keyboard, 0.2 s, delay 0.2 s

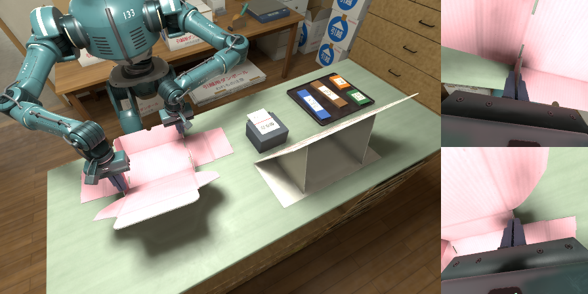R -350 617 324, 6 98 -19, -94 -1 -33, 2. L -193 644 579, -6 99 14, -93 -1 -36, 2. Base. Camera 695, -5 80 60, 100 6 0

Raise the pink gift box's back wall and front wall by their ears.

R> x1 L> a1 f1 w4 k5 l2 z14
